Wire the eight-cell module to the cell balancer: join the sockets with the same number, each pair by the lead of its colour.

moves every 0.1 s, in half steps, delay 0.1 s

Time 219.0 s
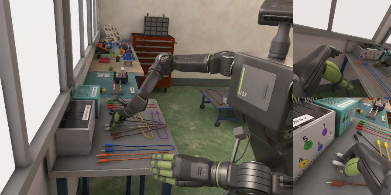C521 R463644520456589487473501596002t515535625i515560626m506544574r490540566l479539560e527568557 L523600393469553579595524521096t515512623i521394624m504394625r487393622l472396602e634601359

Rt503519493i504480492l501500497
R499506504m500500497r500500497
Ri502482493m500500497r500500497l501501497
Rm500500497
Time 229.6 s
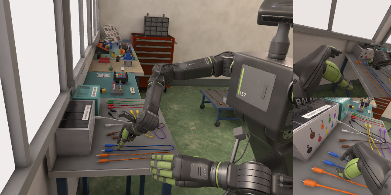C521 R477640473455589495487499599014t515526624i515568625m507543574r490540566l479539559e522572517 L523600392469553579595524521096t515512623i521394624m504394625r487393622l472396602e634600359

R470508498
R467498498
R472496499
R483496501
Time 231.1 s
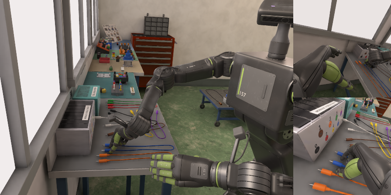C521 R469644472455589494487499599014t515526624i515568625m507543574r490540566l479539559e524574513 L523600393469553579595524521096t515512623i521394624m504394625r487393622l472396602e634600359

R502508504
R500508506t500504500i500497500
Rt499504500i500497500
Rt499505500i500497501
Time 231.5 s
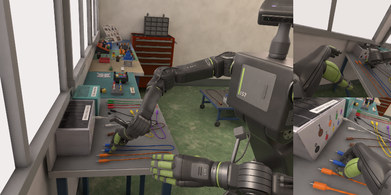C521 R469644472455589493486501599009t516530625i515564625m507544574r490540566l479539559e524575513 L523600393469553579595524521096t515512623i521394624m504394625r487393622l472396602e634600359

Rt499505500i500497501
R499506507t499506499i500496500
Rt500507499i501493499
R499504507t499508499i500498499
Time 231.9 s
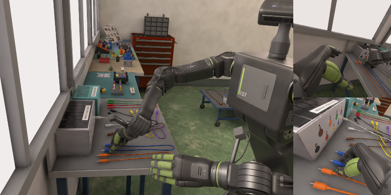C521 R469644472455589493486501599006t516531625i515561626m507544574r490540566l479539559e524575513 L523600393469553579595524521096t515512623i521394624m504394625r487393622l472396602e634600359

R502490507
R504472514t499506498i500497499
R500450531t501508497i502487496m500500498r500501498l500501498
R494442556500502500500i502485496m500500497r500500497l501500497
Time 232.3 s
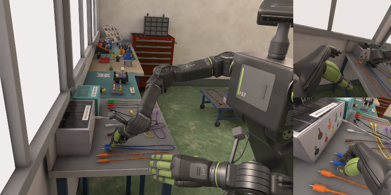C521 R469640473455589493487501599001t515535625i516560625m507544574r490540566l479539559e523573515 L522600393469553579595524521096t515512623i521394624m504394625r487393622l472396602e634600359

R485458579i502490497m500500497r500500497l501501497
R475482594500502500500i501492498m500500497r500500497l501501497
R470494603m500500497r500500497
R470496603500502500500m500500497r500500497l500500498
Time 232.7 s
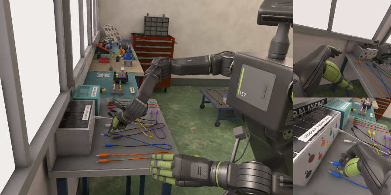C521 R465633491455589494488501599001t515534625i516557625m507544570r490540562l479540556e521567529 L523600393469553579595524521096t515512623i521394624m504394625r487393622l472396602e634600359

R471496602500504500500m500500497r500500497l500500498
R471494599
R471498596m500500497r500501497l500501498
R473506584
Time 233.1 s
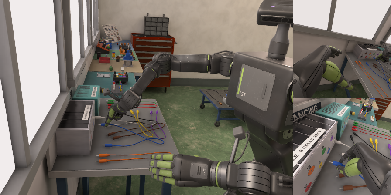C521 R458633512455589495490501599001t515534625i516557626m507544567r490540559l479540553e523565545 L523600393469553579595524521096t515512623i521394624m504394625r487393622l472396602e634600359

R478518550m500500497l500501498
R486526517502502501500
R493518499m500501498r500501499
hold
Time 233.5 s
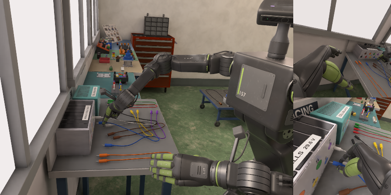C521 R453637521455589495490500600001t515534625i516557626m507544564r490541557l478541551e524566550 L523600393469553579595524521096t515512623i521394624m504394625r487393622l472396602e634600359

hold
Rr499501499
hold
hold
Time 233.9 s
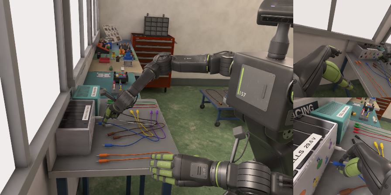C521 R453637521454589496491500600002t515534625i516557626m507545563r490542556l478541551e524567550 L523600393469553579595524521096t515512623i521394624m504394625r487393622l472396602e634600359

hold
R501498498
hold
hold
hold
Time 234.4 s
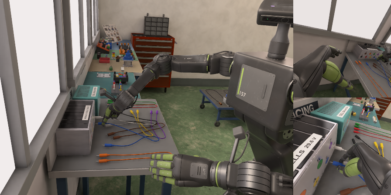C521 R453638521454589496491500600002t515534625i516557626m507545563r490542556l478542551e524567549 L523600393469553579595524521096t515512623i521394624m504394625r487393622l472396602e634600359

hold
R497494500500504497500
R493492499500508497500
R490494497
R490498499
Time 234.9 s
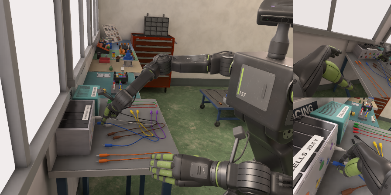C521 R452637520456590497494500600002t515534625i516557626m507545563r490542556l478542551e524567548 L523600393469553579595524521096t515512623i521394624m504394625r487393622l472396602e634600359

R494498500
Rt502508498i501492497r500501500
hold
hold
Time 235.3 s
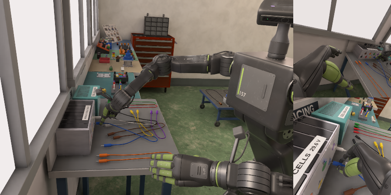C521 R451637520456590497494500600002t515534625i516557625m507545563r490543556l478542551e523567546 L523600393469553579595524521096t515512623i521394624m504394625r487393622l472396602e634600359

hold
hold
hold
R499498502
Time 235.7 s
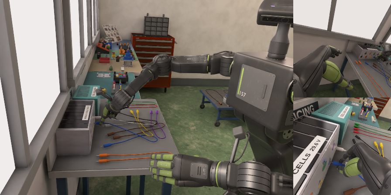C521 R451637520456590497494500600002t516534625i516556625m507545563r490543556l478542551e523567546 L523600393469553579595524521096t515512623i521394624m504394625r487393622l472396602e634600359

hold
R497498500
R496498499t502511497i501491497
R494498498t503513496i502489495
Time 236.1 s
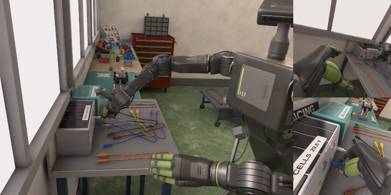C521 R450637520456590497494500600002t515534625i516556625m507545563r490543556l478542551e523567546 L523600393469553579595524521096t515512623i521394624m504394625r487393622l472396602e634600359

R493498499t503514496i502487495
R493498499t504516495i503485494
R493498499t505517494i503484493
Rt506518494i503483493
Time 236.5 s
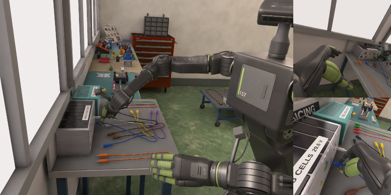C521 R450637520456590497494500600001t514535624i516556625m507545563r490543556l478542551e523567545 L523600393469553579595524521096t515512623i521394624m504394625r487393622l472396602e634600359

hold
hold
R491496498
R490496497
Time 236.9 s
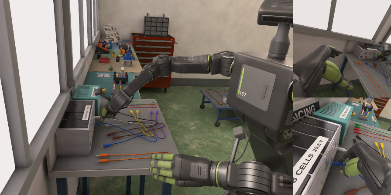C521 R449637520456590497494500600000t514535624i516556625m507545563r490543556l478542551e523567544 L523600393469553579595524521096t515512623i521394624m504394625r487393622l472396602e634600359

R491498498
hold
hold
R500498500t505513496i502487495
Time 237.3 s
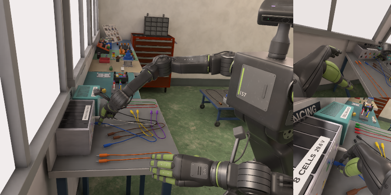C521 R449637520456590497494500600000t514535624i516556625m507545563r490543556l478542551e523568544 L523600393469553579595524521096t515512623i521394624m504394625r487393622l472396602e634600359

R506498500t502505499i501496499
R511500502499496502500t500499500i500501500
R517502504499492502500t499497500i500503500
R520504507500492503500t498495500i499504500
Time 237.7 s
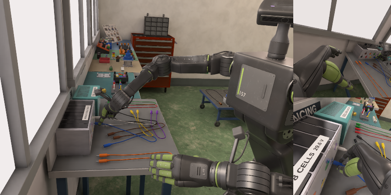C521 R450637519455589496492501600003t515534625i516558625m507545563r490543556l478542551e523567545 L522600393469553579595524521096t515512623i521394624m504394625r487393622l472396602e634600359

R519504506500492503500t499496500
R513502503m500500501r500500501l500500501
Ri500502500m500498504r500499502l500500503
Rt501500500i500502500m500497505r500498506l500499503
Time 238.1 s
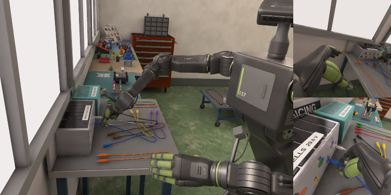C521 R453638520454589494488500599009t514530625i515561625m507545564r490543557l478542551e524567550 L523600393469553579595524521096t515512623i521394624m504394625r487393622l472396602e634600359

Rm499500505r500499504l501498505
Rt501507499i500496500m499501508r500498507l501498506
R501496498r500499505
R501498498501500498500t500506500i500495500
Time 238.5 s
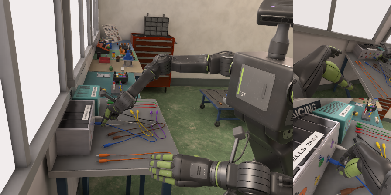C521 R453638520454589494488500599005t515533624i516561625m506544572r490540564l479539558e524567550 L523600393469553579595524521096t515512623i521394624m504394625r487393622l472396602e634600359

R501498498t500504500i501495500m500500501
Rt500503500i501495500
Rt500504500i501495500
Rt501507497i501493497m500500499r500500499
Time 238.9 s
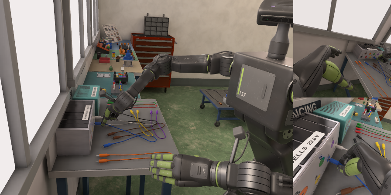C521 R453638520455589495488500599000t515537625i516557626m506544574r490540566l479539559e524567549 L523600393469553579595524521096t515512623i521394624m504394625r487393622l472396602e634600359

Rt501513495i502487494m500500497r500500497l500500497
Rt502517494i503483493l501500497
R500496503t501514496i502486496m500500497r500500497
R497492503m500500497r500500497l501501498
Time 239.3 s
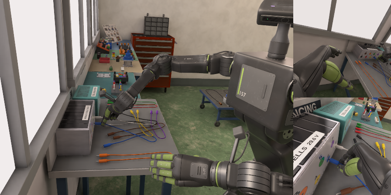C521 R453638520455589495488500599000t515539624i517555625m506544571r490540563l479539557e524567549 L523600393469553579595524521096t515512623i521394624m504394625r487393622l472396602e634600359

R493492502t501516494i502484493m500500497l500500498
R491496498t503519493i504480492m500500497r500500497l500500498
R488496495t503522491i504478490m500500497r500501497l500500498
R487496494t503517494i503483493m500500497l500501498
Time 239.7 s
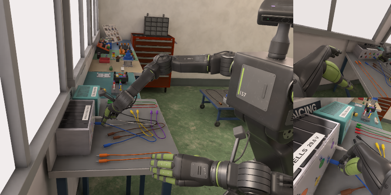C521 R452638520456589495488500599000t514540624i516555626m506544568r490540560l479539554e524567549 L523600393469553579595524521096t515512623i521394624m504394625r487393622l472396602e634600359

R482494493t502510497i502488496
R481494492t502507498i501491497m500500501r500501501l500501500
R479494490i502490497m500500502r500500502l500500502
R478494492m500500503r500500503
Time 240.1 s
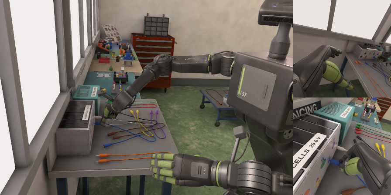C521 R451638520456590496489499599000t512540624i516557627m506544566r490541559l478541553e524567547 L523600393469553579595524521096t515512623i521394624m504394625r487393622l472396602e634600359

R480496493l501499502
hold
Rt509509498i502486496
Rt509510498i502485495
Rt507508498i502488496
R498500496t503503500i501496499
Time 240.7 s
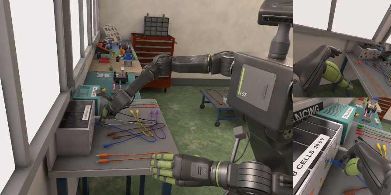C521 R450637519456590495488499599000t507539624i516558627m506544569r490541561l479540556e523567546 L523600393469553579595524521096t515512623i521394624m504394625r487393622l472396602e634600359

R505500497t500499500i500502500e499492502
R511502502t500497500i500503500
R518506507t500494500i500504500
R516504509t504490500i499506498m500500502r500500502l500500502
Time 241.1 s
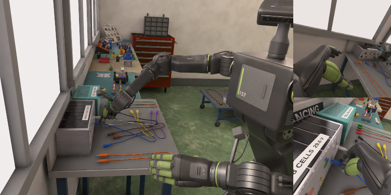C521 R450637519455589495488500599000t507538624i516561627m506544569r490541561l479540556e523566547 L522600393469553579595524521096t515512623i521394624m504394625r487393622l472396602e634601359

Rt506493501i499505498m500499503
Rt506496501i499502499m500499504r500499503
Rt504499500i500499500r500500502l500500502
R500498500t503507500i500495500m500500502r500500502l500499502
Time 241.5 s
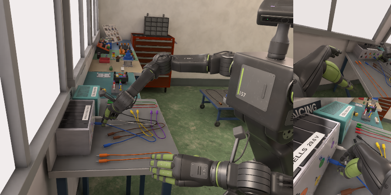C521 R452638520455589495488500599010t512530624i515566625m506543572r490541564l479540557e524566549 L523600393469553579595524521096t515512623i521394624m504394625r487393622l472396602e634600359

R500500500499500502500t502506500i501494500
R501500498i500494500
Rt501504500i501495500
Rt500504500i500494500
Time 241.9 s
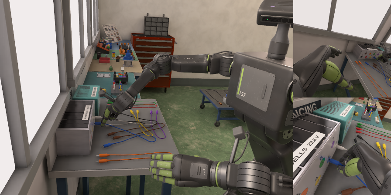C521 R452639520455589494488500599002t515535624i516560626m506543574r490541566l479539559e524566549 L523600393469553579595524521096t515512623i521394624m504394625r487393622l472396602e634600359

Rt500505500i501494500
Rt501504499i501496499
Rt501511496i502489496m500500498r500500498l500501498
Rt502516493i503484493m500500497r500500497l501500497
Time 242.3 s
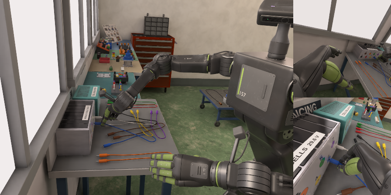C521 R452638520454589494488500599000t515537625i516557626m506543574r490541566l479539559e524566549 L523600393469553579595524521096t515512623i521394624m504394625r487393622l472396602e634600359

R500496503t502518493i503483493m500500497l501501497
R499492504i503483493m500500497r500500497l501501497
R496492502t502519493i503480492m500500497r500500497
R493494496t502522491i503478490m500500497l500500498
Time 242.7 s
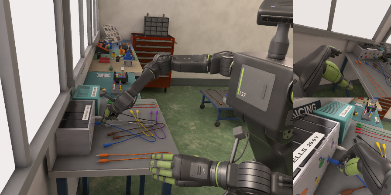C521 R452638521455589494488500599000t515539624i517556626m506543570r490541562l479540556e524566549 L523600393469553579595524521096t515512623i521394624m504394625r487393622l472396602e634600359

R490496494t503524490i504475488m500500497r500500497l500500498
R487496494t504526488i504473486m500500497l500500498
R484494491t503520492i503478490m500500497r499501497l500501498
R482494493t503515495i503483494m500501498r499501499
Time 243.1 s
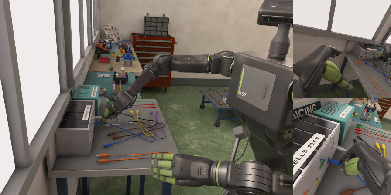C521 R452638521455589495489500599000t513540624i516556626m506544567r491541559l479540553e524566548 L523600393469553579595524521096t515512623i521394624m504394625r487393622l472396602e634601359

R479494490t503509497i502489496m500501500l500501500
R478496489t503506498i501491497m500500502r500500502l500500502
Ri502489497m500499503r500500503l500499503
R482496493
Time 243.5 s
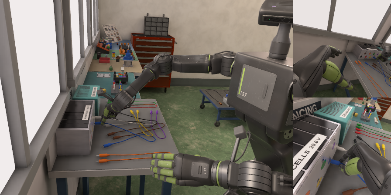C521 R451638520455589495489500599000t511540624i515559627m506544566r490541558l478541553e523567546 L523600393469553579595524521096t515512623i521394624m504394625r487393622l472396602e634601359

Rt508508499m500500503r500500502l501499502
hold
Rt507507499i501490497m500500501
R497498497t502503499i500497499m500500499l500500499
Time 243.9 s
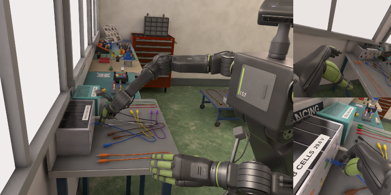C521 R449637519455589495488500599000t506539624i516558627m506544569r490541561l479540556e523566546 L523600393469553579595524521096t515512623i521394624m504394625r487393622l472396602e634601359

R503500500t500499500i500501500r500500499
R510502503t501496500i500503500
R518504507t501494500i500505500
R516504506t505490500i499507498m500500502r500500502l500500502
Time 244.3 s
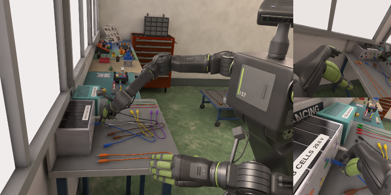C521 R450637519454589494488500599000t506537624i515561627m506544569r490541561l478540555e523566547 L522600393469553579595524521096t515512623i521394624m504394625r487393622l472396602e634601359

R509500505t506494501i499504499l500500503
Rt506497501i499501499m500500502r500500503l501499504
Rt504500501i500499500m500500502
Rt503506500i501494500m500500504r500499503
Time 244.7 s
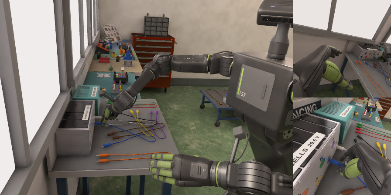C521 R452638520454589494488500599010t512529624i515566626m507544570r490541563l478539558e524566549 L523600393469553579595524521096t515512623i521394624m504394625r487393622l472396602e634600359

R503498500t502506500i501494500l500500501
R506498500t501506500i501494500
Rt501505500i501494500
Rt500504500i500494500
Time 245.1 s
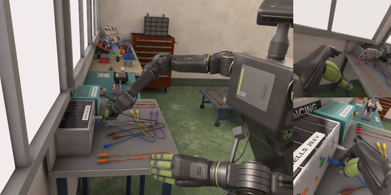C521 R452638520455589494488500599002t515535624i516560626m507544574r490540566l479539559e524566549 L523600393469553579595524521096t515512623i521394624m504394625r487393622l472396602e634600359

Rt500505500i500494500
Rt501504498i501495498
Rt501512496i502488495m500500498r500501498l500501498
Rt502522492i504478491m500500497r500500497l501500497
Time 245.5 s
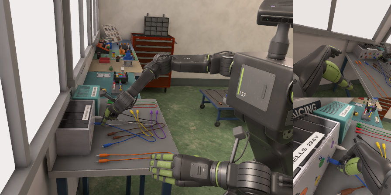C521 R452638520454589494488500599000t515537625i516556627m507544574r490540566l479539560e524566549 L523600393469553579595524521096t515512623i521394624m504394625r487393622l472396602e634600359

R500496503t502524491i504476490m500500497r500500497l501501497
R499494502m500500497r500500497l501501497
R494494500t503526489i505474488m500500497r500500497
R491494498t504528488i505471486m500500497r500500497l500500498
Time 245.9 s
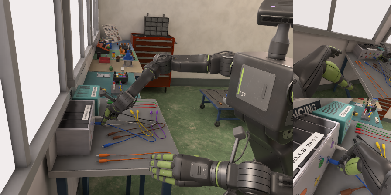C521 R452638521455589494488500599000t515539625i517554626m507544571r490540562l479540556e524566549 L523600393469553579595524521096t515512623i521394624m504394625r487393622l472396602e634600359

R490494497t504529486i505470484m500500497r500500497l500500498
R488494495m500500497l500500498
R484496494m500500497r500501497l500501498
R482496493500498503500
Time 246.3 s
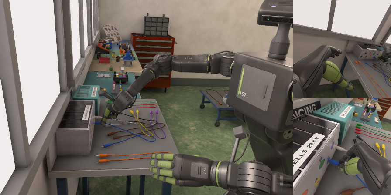C521 R452638521455589495488500599000t513540624i516554626m507544567r490540559l479540553e524566548 L523600393469553579595524521096t515512623i521394624m504394625r487393622l472396602e634601359

R480494493t505526488i505471486m500500497l500501498
R478494492t505520492i505476490m500501498r499502499l500501499
R478496492t504515495i503481493m500501500r499501500
R478496492t504509497i503486495m500500502r500501502l501499502
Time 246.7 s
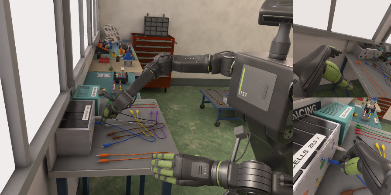C521 R452638521455589496489499599000t512541624i516556627m507544564r490541557l478541551e524566547 L523600393469553579595524521096t515512623i521394624m504394625r487393622l472396602e634601359

Rt504507498i502488496m500499504r500499503l501499503
Rm500499504r500499504l501499503
Rl500499503
R482496490m500500502r500500502
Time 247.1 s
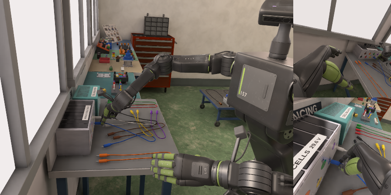C521 R451637520455589496489499599000t511540624i515558627m507544567r490541560l479541554e523566546 L523600393469553579595524521096t515512623i521394624m504394625r487393622l472396602e634601359

R489498491t508509498i502485496
R492496491t510511498i503484495
R492496491t509512497i503482494
hold
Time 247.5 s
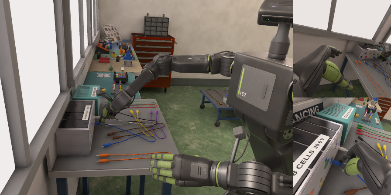C521 R450637519455589496488499599000t506540624i515559627m507544569r490541562l478540556e523566546 L523600393469553579595524521096t515512623i521394624m504394625r487393622l472396602e634601359

Rt509514496i503480493m500500499r500500499l501500499
Rt510515495i504479492
hold
Rt508513496i503483494m500500499r500500499
R498496493t502504499i500494498m500501500r500501500
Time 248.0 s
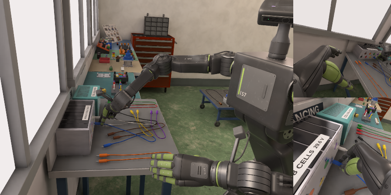C521 R450637519455589496488499599000t507540624i518558627m507544568r490541561l479540555e523566545 L523600393469553579595524521096t515512623i521394624m504394625r487393622l472396602e634601359

R504496495t500499500i499501500m500500501r500500501
R512502505t500496500i499503500m500500501r500500501
R518508510t500494500i499503499
R516506509t504489501i498507498m500500502r500500502l500500502
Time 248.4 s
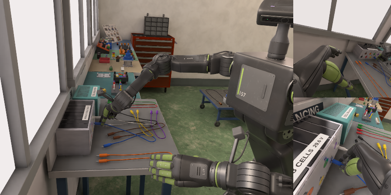C521 R451638519454589495488500599000t507538624i516562627m507544569r490541561l479540555e523566547 L522600393469553579595524521096t515512623i521394624m504394625r487393622l472396602e634601359

Rt506492501i499505498l500500503
Rt506496501i499502499m500500502r500500502
R502498501t504499500i500498500m500500502r500500502l500500502
Rm499500502
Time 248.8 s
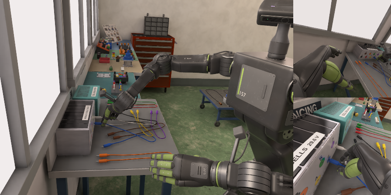C521 R452638520454589495488500599010t513530625i515566625m507544571r490541564l479540558e524566549 L523600393469553579595524521096t515512623i521394624m504394625r487393622l472396602e634600359

Rt502500500m499500502r500500502
R502498501498500499500t502505500i501494500m500500502r500499502l500499501
R501498498t501505500i501494500
Rt501505500i501494500m500500501
Rt500504500i501494500
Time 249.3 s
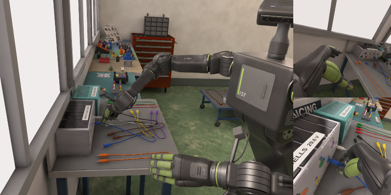C521 R452638520455589494488500599004t515533624i516561626m506544574r490540566l478539559e524566549 L523600393469553579595524521096t515512623i521394624m504394625r487393622l472396602e634600359

R502500501t500504500i501494500
Rt500504500i500498500
R502498501t500504499i501494498
Rt501512496i502486495m500500498r500500497l501501498
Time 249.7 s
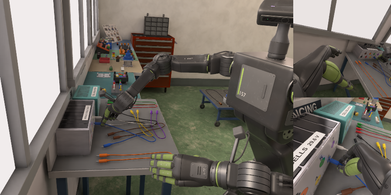C521 R452638520455589494488500599000t515536625i516557626m506544574r490540566l478539560e524566549 L523600393469553579595524521096t515512623i521394624m504394625r487393622l472396602e634600359

Rt502518492i504479491m500500497
R500494503t501517494i503481493m500500497r500500497l501501497
R497494503t501513496i503486495m500500497r500500497
R494494500m500500497r500500497l500500498
R490496497t501510497i502489496m500500497r500500497l500500498
